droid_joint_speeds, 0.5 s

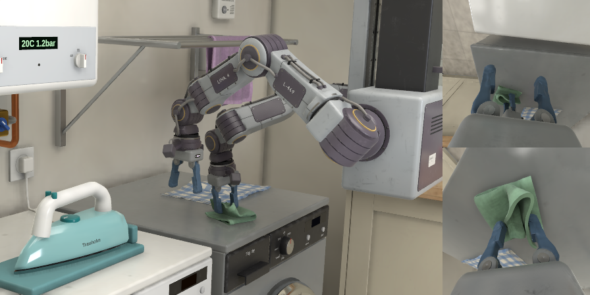R joints 103 -21 29 45 56 -52 3, 469 -56 888, -6 -16 -99, 37 91 -17, 36. L joints 130 -8 12 78 8 -51 -92, 480 125 973, 0 0 -100, 98 -17 0, 66. Torso joints 643. Base. Camera -472 1567 1383, 50 -85 -18, -86 -52 4

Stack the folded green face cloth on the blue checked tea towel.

[0.26, 0.19, 0.27, 0.29, 0.07, 0.11, -0.02, 0.25, 0.00, 0.00, 0.00, 0.00, 0.00, 0.00, 0.00, 0.09, 0.000, 0.000, 0.000, 0.000]
